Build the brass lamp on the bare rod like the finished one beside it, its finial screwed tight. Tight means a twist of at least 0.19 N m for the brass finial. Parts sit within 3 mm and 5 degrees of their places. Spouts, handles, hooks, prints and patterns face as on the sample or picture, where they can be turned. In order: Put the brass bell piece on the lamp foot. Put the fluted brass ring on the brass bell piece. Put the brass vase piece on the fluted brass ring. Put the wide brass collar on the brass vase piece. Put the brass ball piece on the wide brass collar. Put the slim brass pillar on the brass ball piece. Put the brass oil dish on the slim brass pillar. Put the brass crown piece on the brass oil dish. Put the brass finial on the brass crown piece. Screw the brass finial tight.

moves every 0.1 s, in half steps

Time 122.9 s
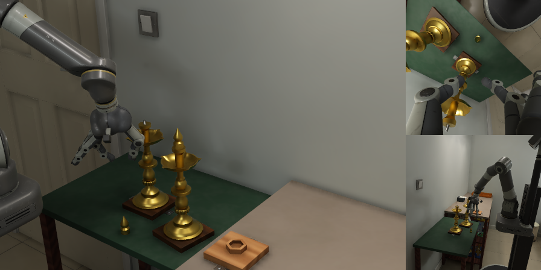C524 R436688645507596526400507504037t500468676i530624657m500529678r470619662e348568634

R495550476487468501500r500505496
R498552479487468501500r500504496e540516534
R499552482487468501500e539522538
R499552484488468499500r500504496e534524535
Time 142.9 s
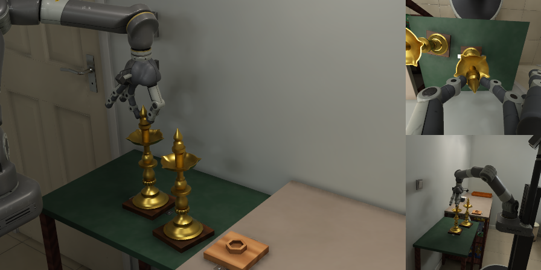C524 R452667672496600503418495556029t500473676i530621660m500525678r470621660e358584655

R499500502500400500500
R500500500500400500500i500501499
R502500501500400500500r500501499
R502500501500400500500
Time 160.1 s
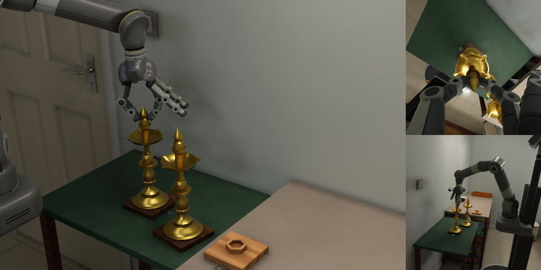C524 R452667673505600499599495486019t500477676i530620661m500520678r470620661e360569638

R499502502500598500500t500504499i500501499r500500499
R500502500500598500500t500505498i500503498m500491497r500501499
R502500501500598500500t500506498i500503498m500490497r500502498e493530537
R502500501500598500500
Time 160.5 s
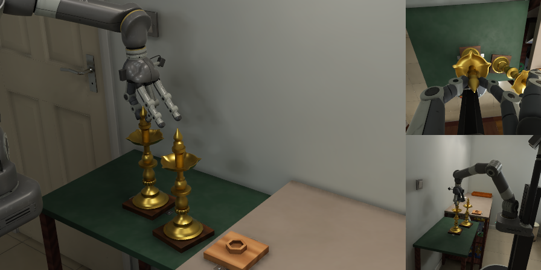C524 R452667673504600496562494422019t500477676i530619662m500520678r470616664e358575646

R502502501502598501500m500490497
R503502500502598501500t500507497m500488496r500504497
R503500500500598500500
R500500500500598500500t500508497i500500499m500487496r500503497
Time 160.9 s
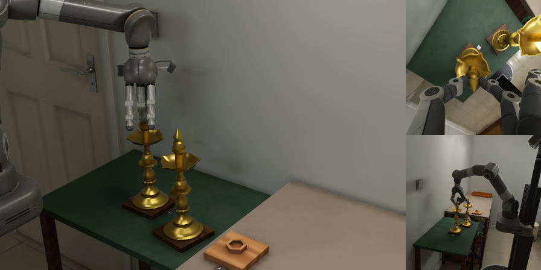C524 R452667673500600495491495401018t500478675i530618663m500519678r470617664e359580651

R501502498500598500500t500509497m500486495
R501502498500598500500i500500499m500484495e504518518
R501500498500598500500t500510496i500502498m500484494r500495503
R501500498502598501500t500511496m500483494r500494504
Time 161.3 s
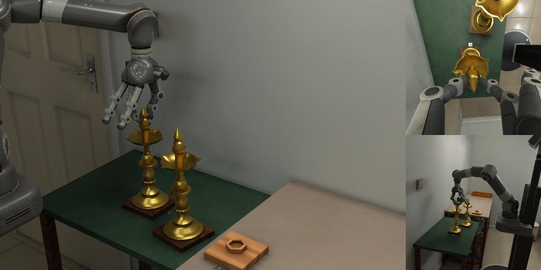C524 R452667673497600496425495434018t500478675i530613667m500519678r470616663e359583654

R501502498502596501500t500512496i500504497m500482493r500494504
R501502498500596500500t500513495m500481492
R500500497500600500500m500479492r500497502
R500500497500602500500t500514494i500503498m500478491e491510509
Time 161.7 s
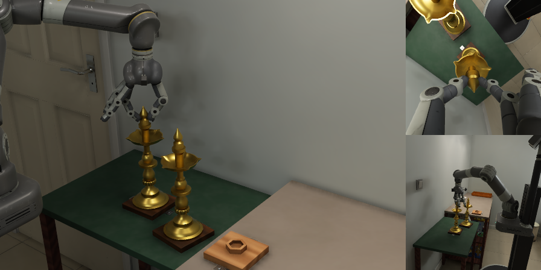C524 R452667673495600500400495504017t500478675i530614666m500519678r470611667e359584655

R500502497500602500500
R500500497500602500500t500516494i500501499m500476490r500498502
R500500497500602500500
R498502499500600500500t500517493i500499500m500474489r500497502
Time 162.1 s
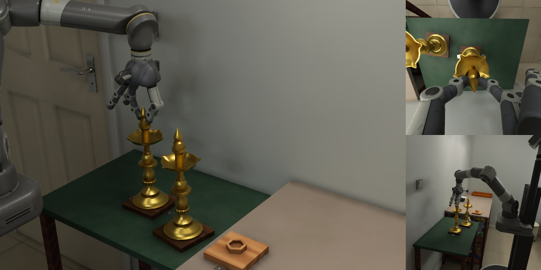C524 R452667673497600504433495574017t500479675i530615665m500519678r470609669e357586656

R498500499500598500500t500517493i500497502m500473488e483514510
R498500499500598500500t500518493i500495503m500472488r500497501
R498500499500598500500t500519492i500494504m500471487r500498501
R498500499500598500500
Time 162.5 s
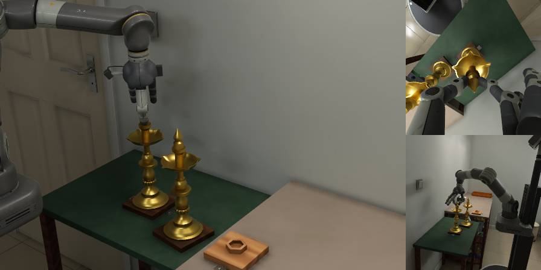C524 R452667673501600506502494600016t500479675i530610668m500518678r470605671e354588658

R497500500499598502500t500520491i500494503m500469485r500498501
R497500500499596502500
R497500500500588500500t500521491i500495503m500467484r500498501e486518512
R497500500498554499500
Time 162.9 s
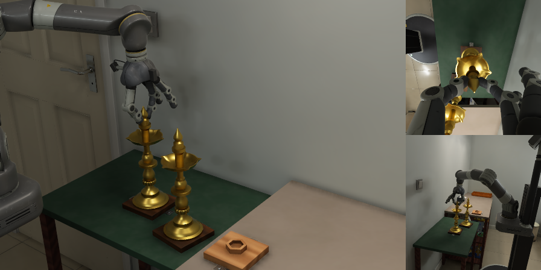C524 R452667673504600504567494574016t500479675i530604671m500518678r470603672e351591660

R500500500500520500500t500522490i500497502m500465483r500498501
R501500498500504500500t500523490m500464482r500497502
hold
Rt500518492i500498501m500471487
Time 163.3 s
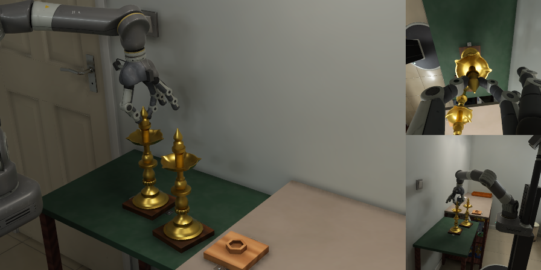C524 R451667673505600504572494569015t500479675i530601673m500518678r470601673e350592660

Rt500506498i500499500m500490497r500501499
Rt500499500i500501500m500501500
Rt500498500m500502500
Rt500497500m500503500
Rt500496500m500503500
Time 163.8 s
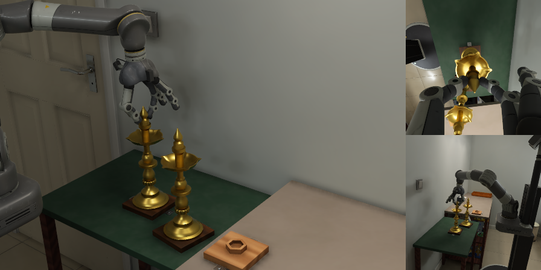C524 R452667673504600503573494568022t500476675i530602673m500522678r470602672e350592660

Rt500487500i500511493m500512499r500511494
Rt500489501i500513491m500512500r500514492
Rt500492500i500517488m500508500r500515490
Rt500497500i500513490r500512491
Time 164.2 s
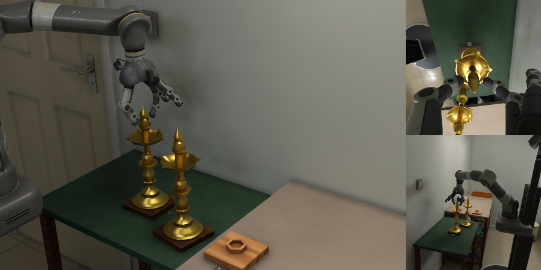C524 R452667673504600503573495568043t500466676i530618663m500533678r470616664e351592660

Rt500495500i500509493m500504500r500509493
R500492500500498500500t500488500m500512500r500506495
R500478500500494500500t500487500i500502498m500512500
R498458499500486500500i500501499m500509500
